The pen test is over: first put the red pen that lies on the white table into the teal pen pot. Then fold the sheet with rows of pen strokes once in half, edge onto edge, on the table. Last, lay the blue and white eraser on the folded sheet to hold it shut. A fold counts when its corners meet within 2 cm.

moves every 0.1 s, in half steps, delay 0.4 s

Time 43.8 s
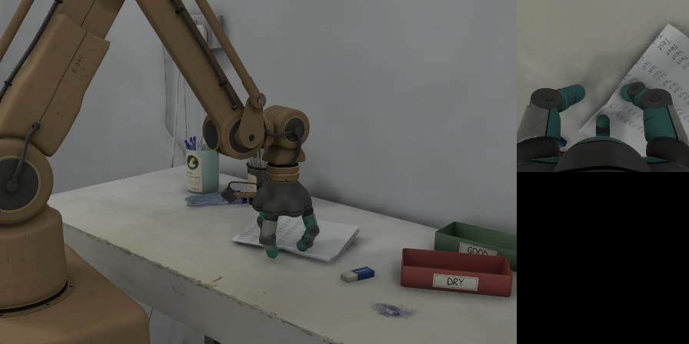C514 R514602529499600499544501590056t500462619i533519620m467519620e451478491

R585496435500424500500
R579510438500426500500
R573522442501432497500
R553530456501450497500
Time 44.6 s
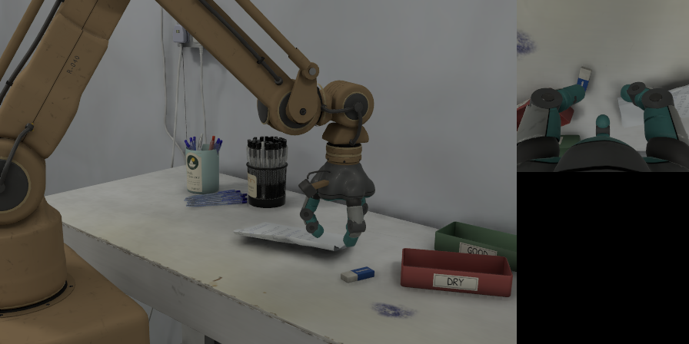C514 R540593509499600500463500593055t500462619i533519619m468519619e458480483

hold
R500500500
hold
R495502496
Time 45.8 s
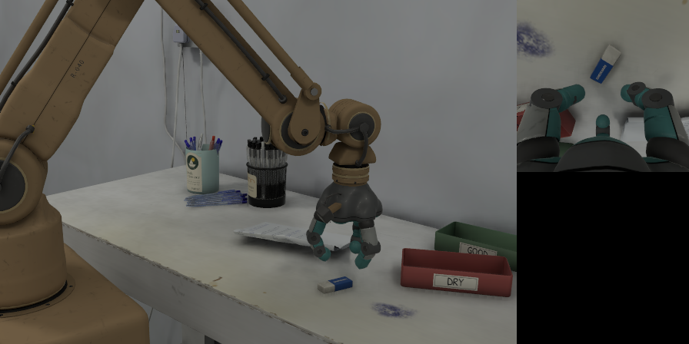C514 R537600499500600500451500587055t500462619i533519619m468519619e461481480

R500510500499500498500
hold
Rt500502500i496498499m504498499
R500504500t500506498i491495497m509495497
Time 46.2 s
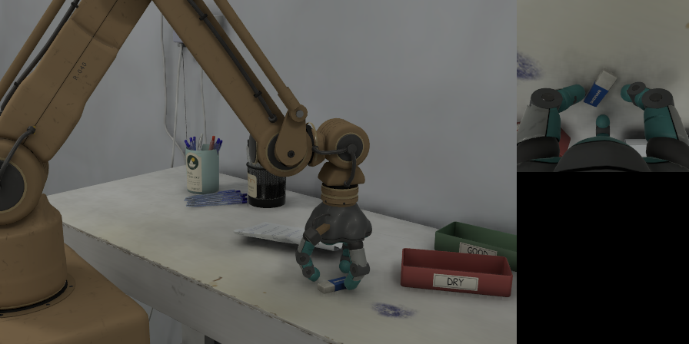C514 R535607498500600500451500587055t500462619i533519619m468519619e465484481

R499502498t500510496i487492494m513493494
R496496498501502502500t500499501i502501501m497502501
R493492492501504502500
R490494492500506500500
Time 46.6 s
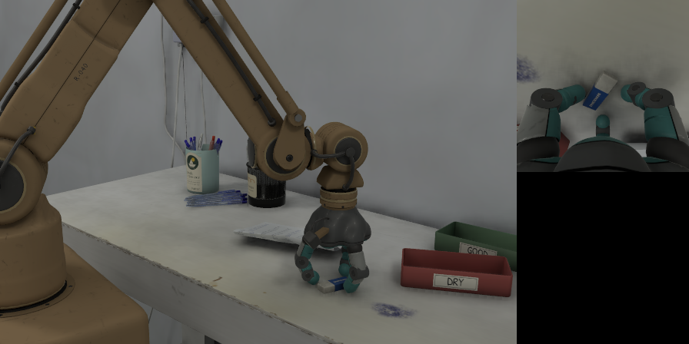C514 R535607497500600499450501587053t500463619i532518619m469518619e465484481

hold
Rm498501501
hold
Rt500504500i498499500m502499500
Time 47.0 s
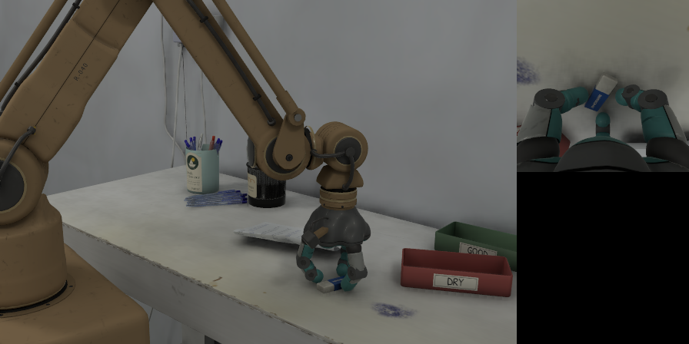C514 R535607497500600500452500588046t500465619i528516618m472516618e464483480

Rt500507500i495497500m506497500
Rt500510500i492495500m508495500
Rt500511500i490494500m510494500
Rt500511500i490494500m511494500
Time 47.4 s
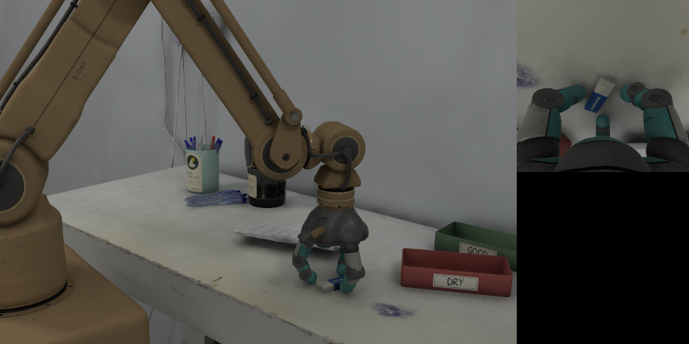C514 R534607496500600500453500588054t500463620i532519619m467519620e463483480

Rt500506500i496498500m505497500
Rt500500499i495497499m500500499
Rt500504498i497498498m505497497
Rt500508496i492495495m510494494
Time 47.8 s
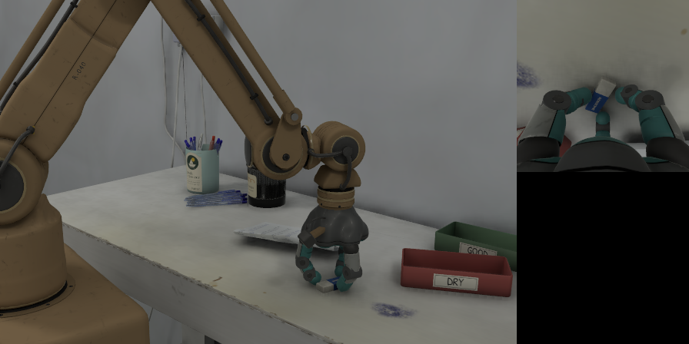C514 R534607496500600499453500588033t500474620i523514620m476514620e463483480

Rt500512494i489493492m515492491
Ri488493492
hold
hold
R500486500
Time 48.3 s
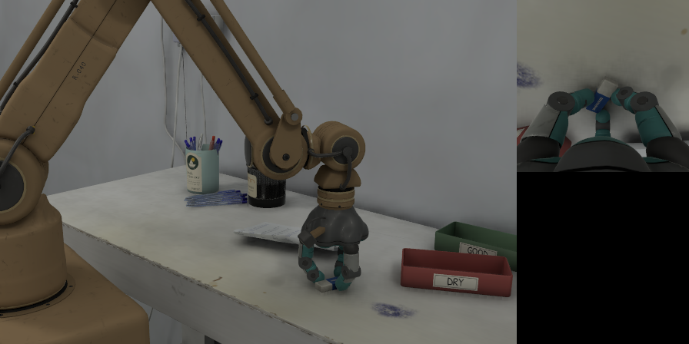C514 R534607496500600499453501588029t500476620i521512619m478513620e463483480

R500468500
R498444501
R497430507500498500500
R491432536500488500500
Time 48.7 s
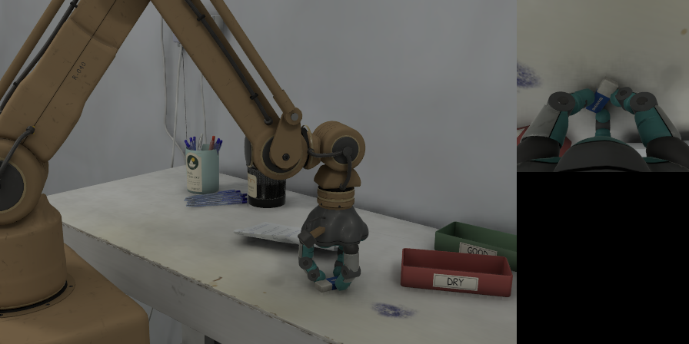C514 R534606496500600499453501588027t500476620i520511619m479512619e463483480

R483446569500478500500
R478468595500470500500
R474486604502466499500
R475498606502466499500
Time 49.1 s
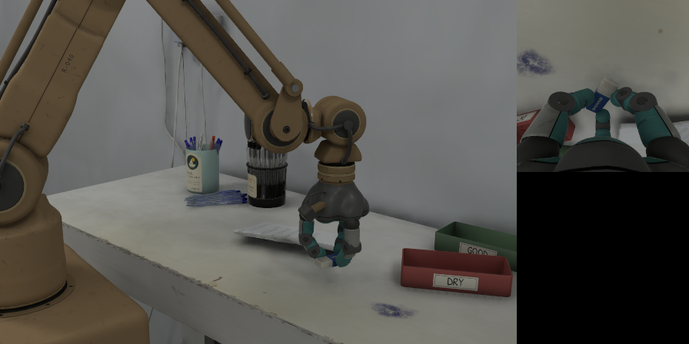C514 R533593499500600499450500587027t500476620i520511619m479512619e454477479

R475500606501466502500
R475500609501466502500
R476502608503466501500
R476508603502466499500
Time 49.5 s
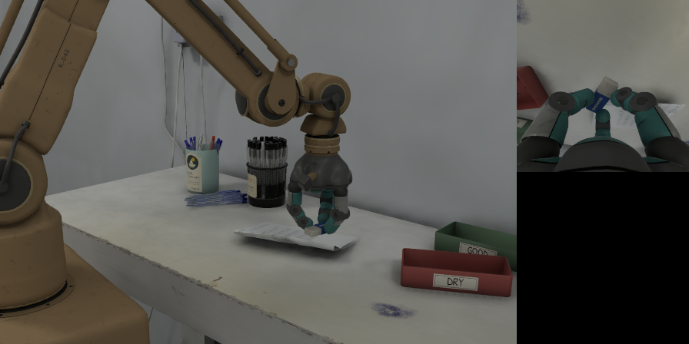C514 R528589519501600499432501573027t500476620i520511619m479512619e450476485

R478518595502470499500
R484542566500478500500
R491562536501488502500
R498560513
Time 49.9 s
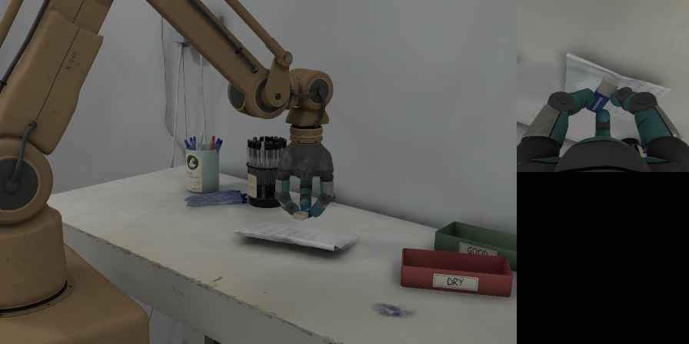C514 R524589539500600500418500557027t500476620i520511619m479512619e450478492

R499546503
R499534498
R499526498
R502516499
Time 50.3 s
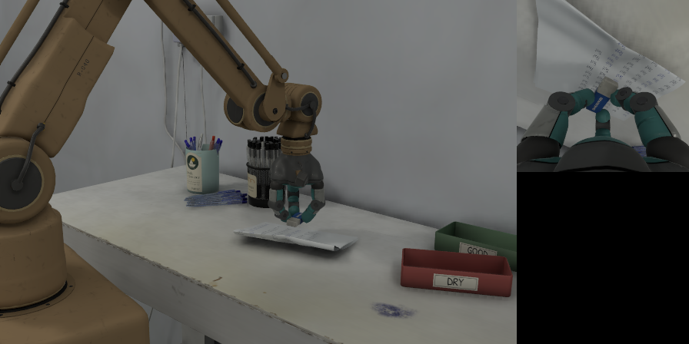C514 R521599551500600500411500545027t500476620i520511619m479512619e454483500

hold
hold
R499498498
hold
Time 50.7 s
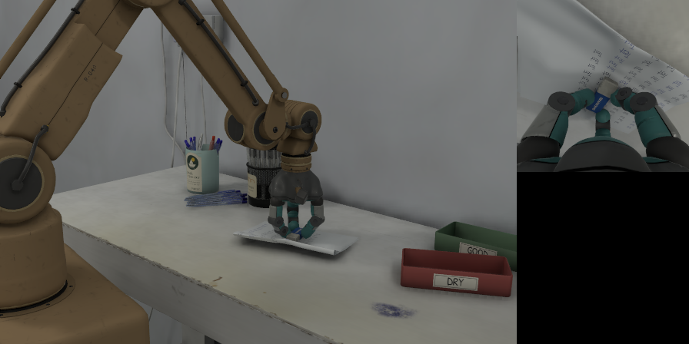C514 R521606551500600500411500545027t500476620i520511619m479512619e458487504

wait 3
Rt500507497i494496496m508496496
Rt500501499i499499499m501499499
Rt500499500i501500500m499500500
hold
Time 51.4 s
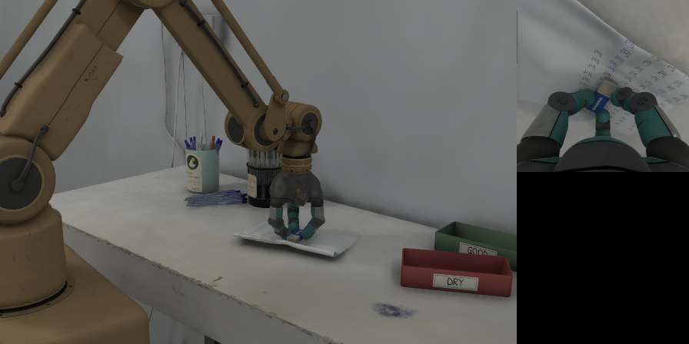C514 R521606551500600500411500545027t500476620i520511619m479512619e458487504

Rt500500499i501500500
Rt500499499m499500499
Rt500496499i504502499m497502499
Rt500492499i508505499m492504499
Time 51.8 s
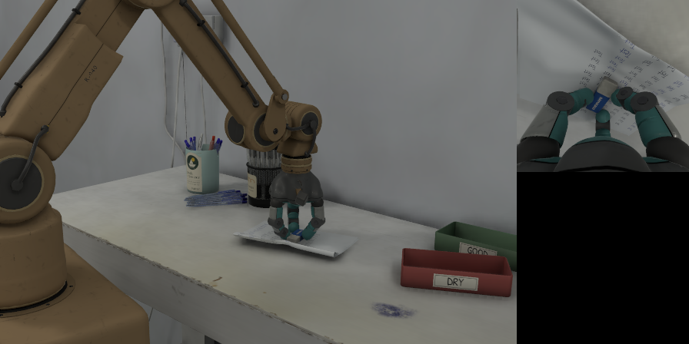C514 R521606551500600500411500545030t500474621i521512619m477513620e458487504

Rt500490499i510506500m491505500
Rt500493500i507504501m494504501
Rt500497500
hold
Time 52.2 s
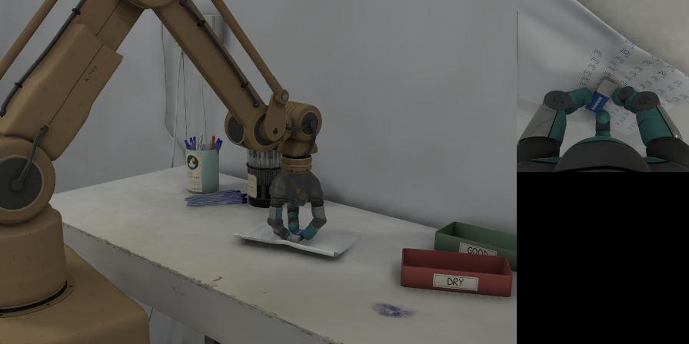C514 R521606551500600500411500545034t500472620i523513619m476514619e458487504

R500494500
R500482500
R497466499
R493450497
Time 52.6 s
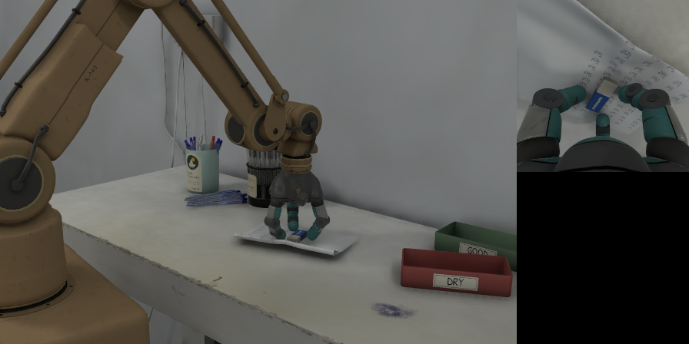C514 R521606551500600500411500545050t500464619i530517619m469518620e459487504

R489436493
R483422487
R481416484
R481420484
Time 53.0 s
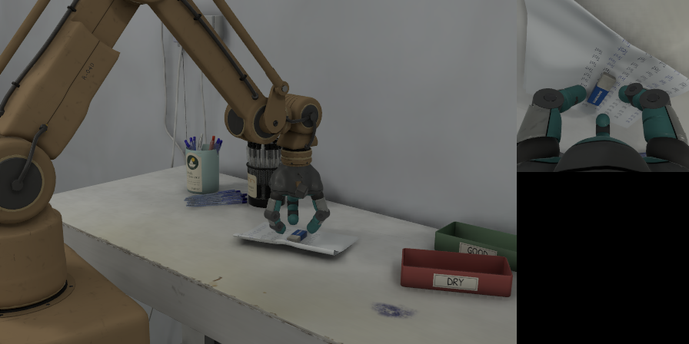C514 R521601551500600500411500545050t500464619i530518619m469518620e457485502

R482432485
R487450489
R491468494
hold
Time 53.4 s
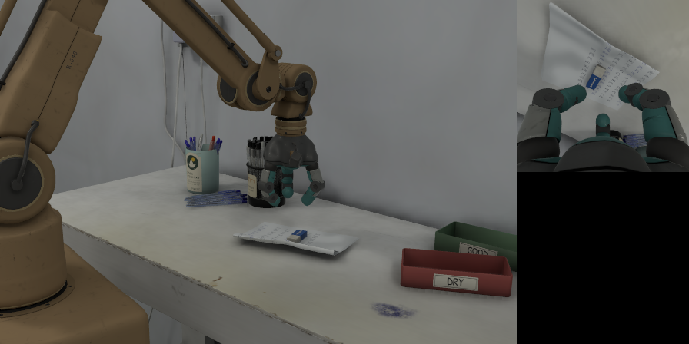C514 R517583548500600500411500545050t500464619i530518619m469518620e445476494

hold
hold
hold
hold
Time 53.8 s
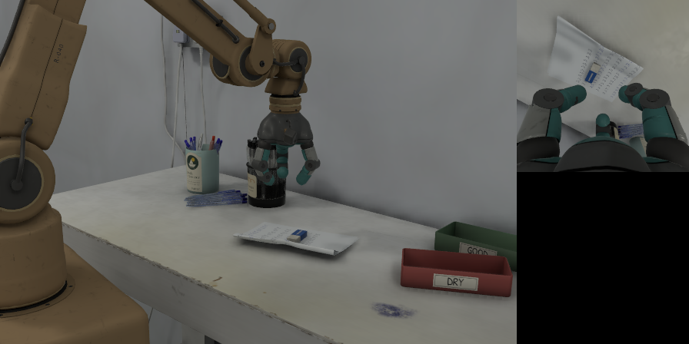C514 R515576547500600500411500545050t500464619i530518619m469518620e440473490

hold
hold
hold
hold
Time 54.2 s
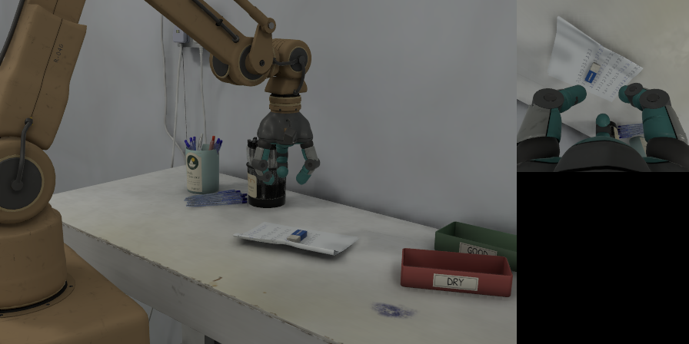C514 R515576547500600500411500545050t500464619i530518619m469518620e441473490

hold
hold
hold
hold
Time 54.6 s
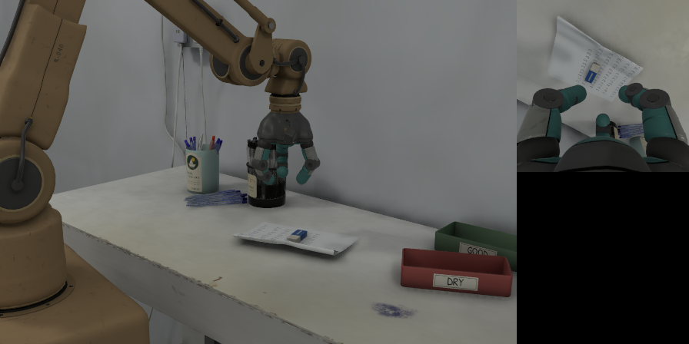C514 R515576547500600500411500545050t500464619i530518619m469518620e441473490

done
